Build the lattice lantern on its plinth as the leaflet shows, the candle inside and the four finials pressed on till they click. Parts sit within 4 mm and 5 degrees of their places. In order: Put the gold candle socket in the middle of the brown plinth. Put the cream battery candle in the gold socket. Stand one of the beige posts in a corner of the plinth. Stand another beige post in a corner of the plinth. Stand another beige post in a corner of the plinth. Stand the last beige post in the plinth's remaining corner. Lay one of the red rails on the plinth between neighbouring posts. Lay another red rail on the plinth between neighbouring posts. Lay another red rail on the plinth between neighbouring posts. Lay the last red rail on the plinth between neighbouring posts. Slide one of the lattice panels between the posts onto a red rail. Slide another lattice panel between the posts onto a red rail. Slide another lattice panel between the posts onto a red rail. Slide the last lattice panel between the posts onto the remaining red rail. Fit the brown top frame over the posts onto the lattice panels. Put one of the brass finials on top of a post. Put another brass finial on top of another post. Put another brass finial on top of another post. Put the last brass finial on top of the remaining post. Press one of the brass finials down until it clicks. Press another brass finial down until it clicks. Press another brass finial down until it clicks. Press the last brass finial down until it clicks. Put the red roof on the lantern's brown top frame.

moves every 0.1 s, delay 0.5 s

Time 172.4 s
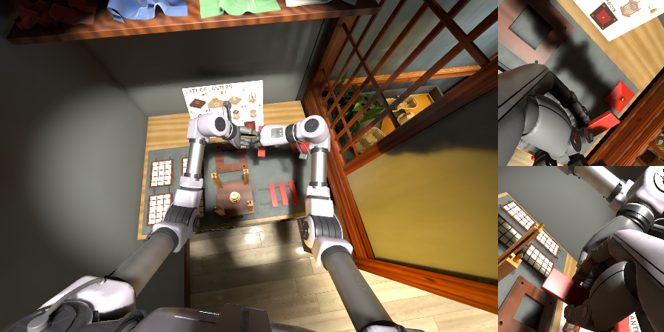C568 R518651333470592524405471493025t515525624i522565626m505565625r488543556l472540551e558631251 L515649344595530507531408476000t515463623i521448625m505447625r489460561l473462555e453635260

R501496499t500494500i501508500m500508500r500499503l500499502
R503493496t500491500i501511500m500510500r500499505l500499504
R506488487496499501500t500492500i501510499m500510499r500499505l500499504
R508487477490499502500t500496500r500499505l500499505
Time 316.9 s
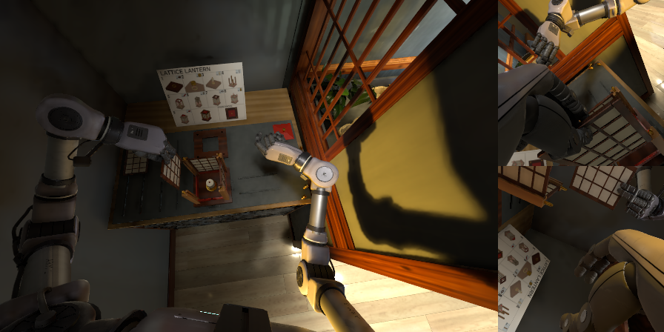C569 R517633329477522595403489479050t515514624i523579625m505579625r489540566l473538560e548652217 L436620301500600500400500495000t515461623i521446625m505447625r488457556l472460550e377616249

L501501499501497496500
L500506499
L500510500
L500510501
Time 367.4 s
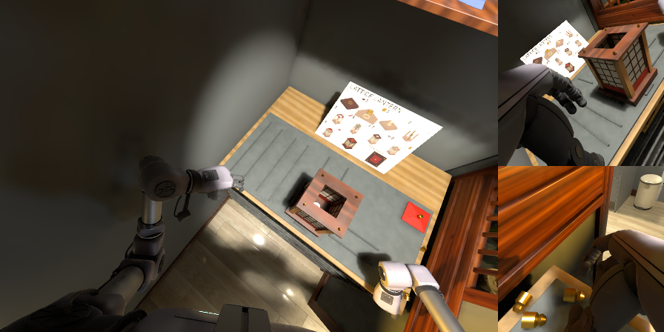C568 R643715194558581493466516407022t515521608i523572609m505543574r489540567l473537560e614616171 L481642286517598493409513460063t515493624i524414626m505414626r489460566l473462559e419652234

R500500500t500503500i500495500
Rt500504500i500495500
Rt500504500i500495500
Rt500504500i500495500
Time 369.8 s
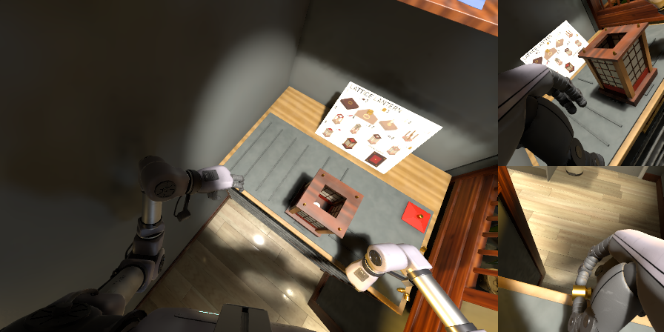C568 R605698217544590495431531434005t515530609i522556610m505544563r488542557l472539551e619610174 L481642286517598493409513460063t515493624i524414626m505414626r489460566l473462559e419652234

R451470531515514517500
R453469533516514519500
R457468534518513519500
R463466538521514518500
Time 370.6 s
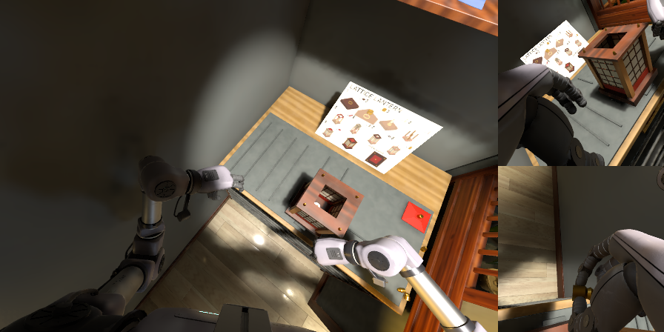C568 R559673244505597525403511477005t515530609i522556610m505544563r488542556l472539551e620610175 L481642286517598493409513460063t515493624i524414626m505414626r489460566l473462559e419652234

R508496538521516503500
R508504523513511500500
R505506511507506499500
R503504505t502506497i499496497m500501500r500501499l500501500
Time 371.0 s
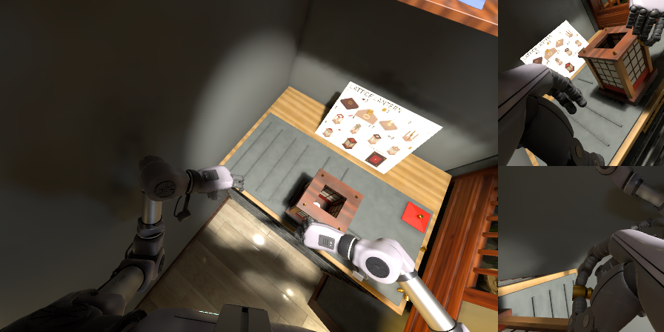C568 R545659264492582557400490499005t515530609i522556610m505544563r488542556l472539551e615616172 L481642286517598493409513460063t515493624i524414626m505414626r489460566l473462559e419652234

Rt502504498i500497498m500500501r500501500l500500501
Rm500500502r500500502l500500502
Rt502503499i500497499m500499503r500499503l500499503
Rt501503499m500499503r500499503
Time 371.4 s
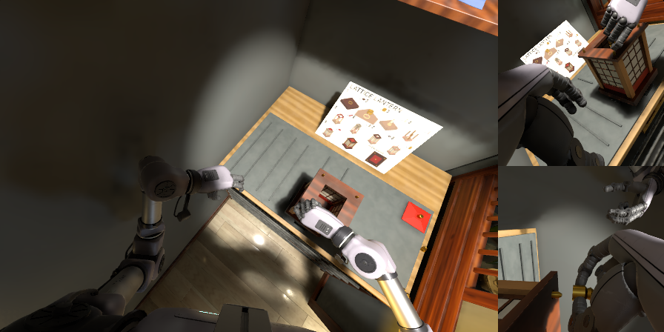C568 R547655280501562578403482516005t515530609i522556610m505544563r488542556l472539551e601628167 L481642286517598493409513460063t515493624i524414626m505414626r489460566l473462559e419652234

R500501499502500501500r500499502
R499502499503500501500
R498502499503500501500
R499502499502500501500
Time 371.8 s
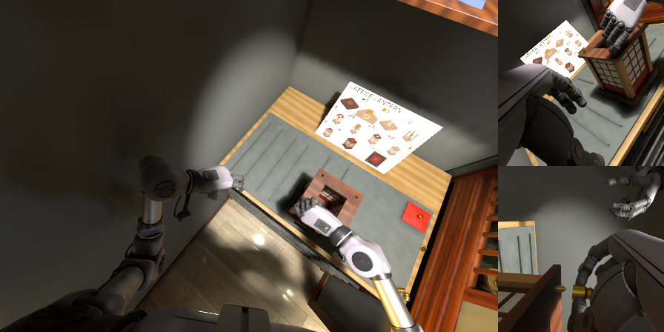C568 R548656282504559580403483518005t516530609i522556610m505545564r488543557l472540552e598630167 L481642286517598493409513460063t515493624i524414626m505414626r489460566l473462559e419652234

R500502499501500501500
R500502500
R500503500m500500501
R499504500
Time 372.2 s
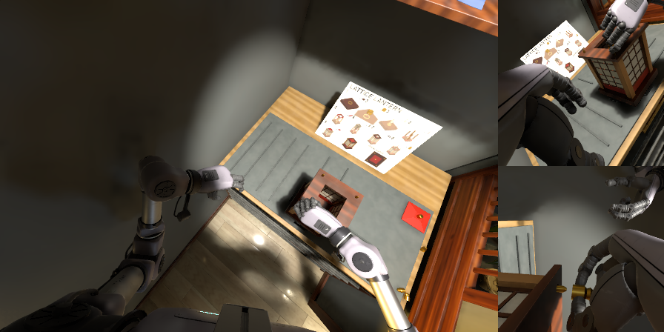C568 R548656281504558582403482518005t516530609i522557610m505544567r488542560l473539554e595631165 L481642286517598493409513460063t515493624i524414626m505414626r489460566l473462559e419652234

R499505500i500496498
R500506500t500504499m500500499
R501506500t500504498
R500504500
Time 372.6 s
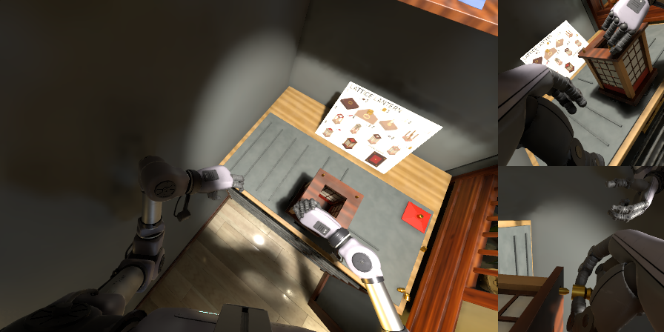C568 R548657281503556583404480517005t516530609i522557610m505544567r488541560l473539554e592632163 L481642286517598493409513460063t515493624i524414626m505414626r489460566l473462559e419652234

R500502500r500500499
hold
hold
R500499500t501503499i500497498
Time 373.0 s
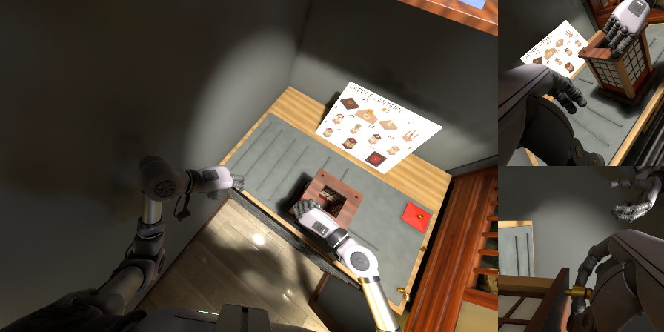C568 R548659281503556583404480517005t516530609i522556610m505544568r488541560l473539554e589634162 L481642286517598493409513460063t515493624i524414626m505414626r489460566l473462559e419652234

Rt500501500i500499500
Rt500499500i500501500
hold
Rt500499500i500501500
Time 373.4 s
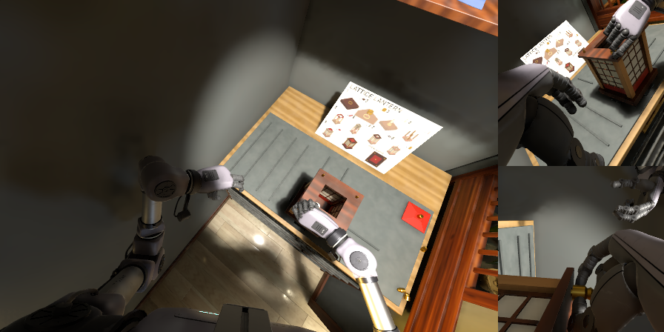C568 R548660281503556583404480517005t515530608i522556610m505544567r488541559l473539554e588634162 L481642286517598493409513460063t515493624i524414626m505414626r489460566l473462559e419652234

R500499500t500499500i500501500
R500496497t500497500i500503500
R500492494t500494500i501508500m500500502r500499502l500499502
R500487490t500492501i501511500m500500505r500499505l500499503
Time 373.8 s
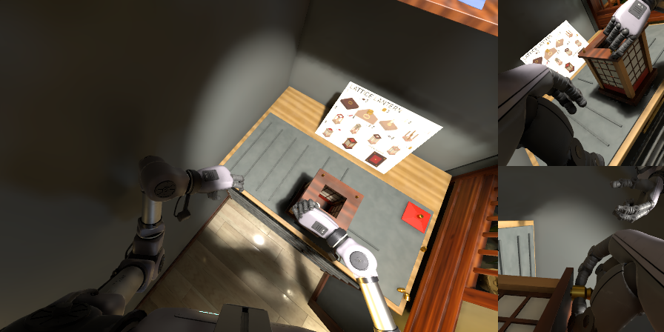C568 R548660281503556583404480517006t515529609i522557610m505544567r488541559l473539554e588634162 L481642286517598493409513460063t515493624i524414626m505414626r489460566l473462559e419652234

R499485486499501501500t500492501i501511500m500500506r500499505l500499504
R498490479496502504500t501496500r500500504
R497499474492502506500t501500499m500500503l500500502
R499513469487504508500r500500502
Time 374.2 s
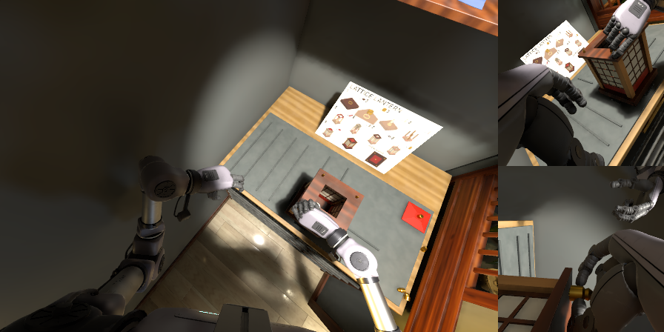C568 R548659281503556583404480517009t515527609i522559610m505544567r488541559l473539554e589633162 L481642286517598493409513460063t515493624i524414626m505414626r489460566l473462559e419652234

R503525467484506509500l500500501
R510535466482507507500t500501500
R518542468481508505500
R524545471482509503500
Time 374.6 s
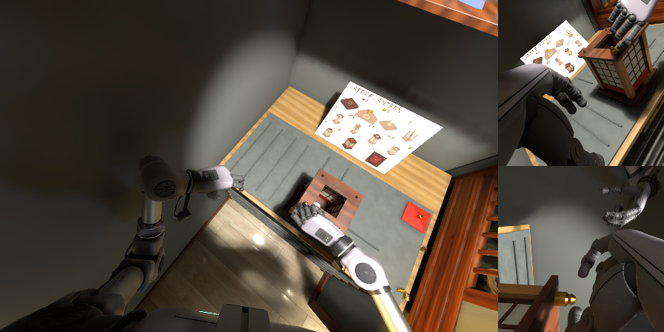C568 R547654274503558581404478519024t515518609i523571610m505543573r489540564l473538558e598624159 L481642286517598493409513460063t515493624i524414626m505414626r489460566l473462559e419652234

R528548471482510502500
R531547473482512503500
R535545475482515504500
R539543479481520507500
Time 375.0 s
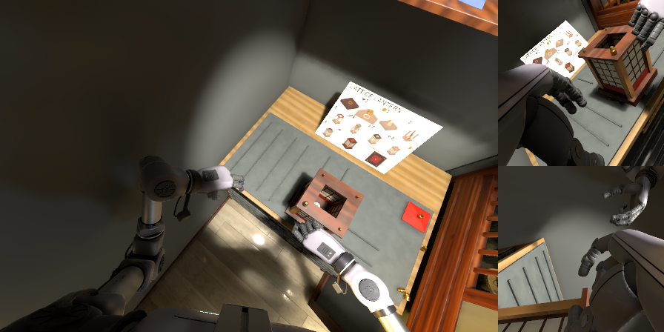C568 R549665259501576565409473532023t516520608i523572610m505543574r489540566l473538559e601614152 L481642286517598493409513460063t515493624i524414626m505414626r489460566l473462559e419652234

R541540484482524509500
R541531493487525506500
R541521502493524501500
R542511509500522494500
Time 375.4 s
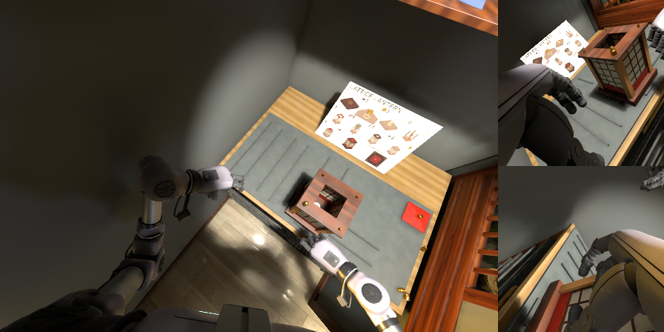C568 R561686246505591542417480552022t516520609i523572610m505543574r489540566l473538559e602610149 L481642286517598493409513460063t515493624i524414626m505414626r489460566l473462559e419652234

R542502514506519487500
R542495514508518483500
R542492511508517482500
R542494502506516482500
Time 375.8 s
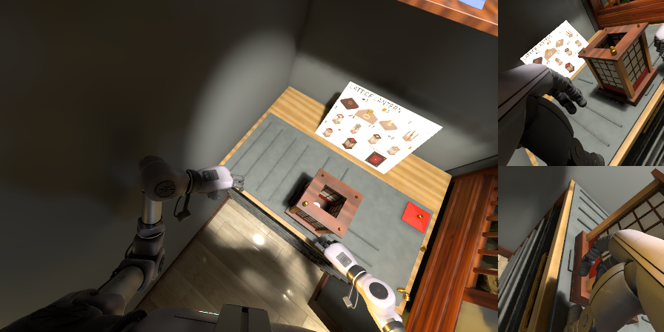C568 R578703238503599517442488580022t516520609i523572610m505543574r489540566l473538559e602611150 L481642286517598493409513460063t515493624i524414626m505414626r489460566l473462559e419652234

R542498491504516481500
R542504477502516481500
R541510465499515481500
R542512458497514481500
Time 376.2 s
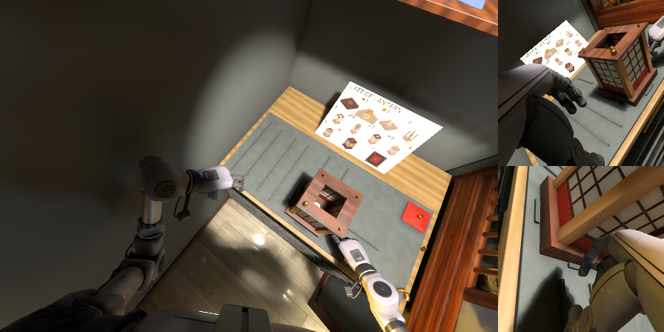C568 R597705243522596518468490594022t516520609i523572610m505543574r489540566l473538559e602612150 L481642286517598493409513460063t515493624i524414626m505414626r489460566l473462559e419652234

R541513455495514481500
R541512454494514482500
R539510455495513483500
R538509459495512485500
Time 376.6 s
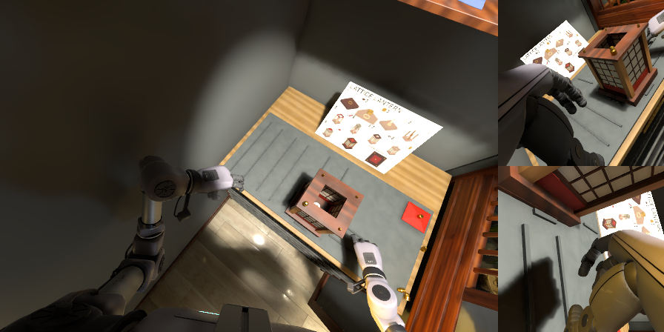C568 R617705239550585514489490599022t516520609i523572610m505543574r489540566l473538559e601611149 L481642286517598493409513460063t515493624i524414626m505414626r489460566l473462559e419652234

R533509465495510488500
R525507477497506492500
R515505488498503495500
R508503496
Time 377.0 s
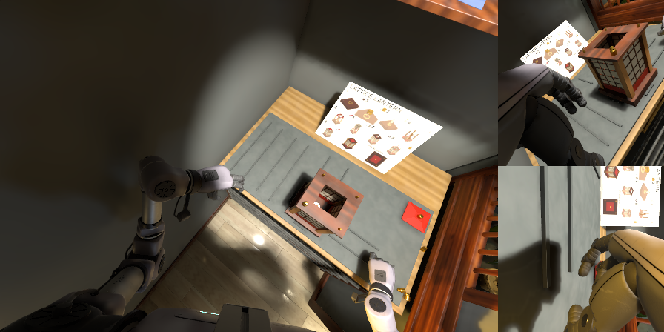C568 R637710219572569495509497600022t516520609i523572610m505543574r489540566l473538559e595614146 L481642286517598493409513460063t515493624i524414626m505414626r489460566l473462559e419652234

hold
R500500500
hold
R500500500t500502500i500498500
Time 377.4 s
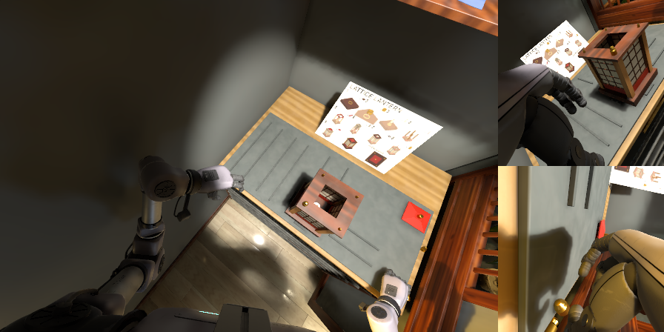C568 R650713203581555481522501598022t516520609i523572610m505543574r489540566l473538559e593617147 L481642286517598493409513460063t515493624i524414626m505414626r489460566l473462559e419652234

R504503499t500505500i500494500
R509506497500499499500
R513508497500498498500i500494500
R514509496500498498500t500502500i500494500
R509506497i500494500
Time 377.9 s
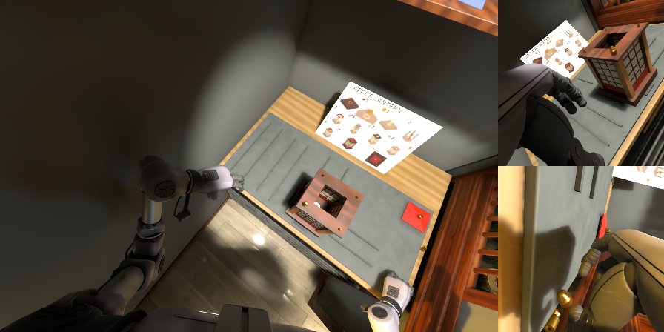C568 R654714201582553479524501597022t516520609i523572610m505543574r489540566l473538559e593618148 L481642286517598493409513460063t515493624i524414626m505414626r489460566l473462559e419652234

R504502498t500502500i500494500
Rt500503500i500494500
Rt500504500i500494500
Rt500504499i500494499
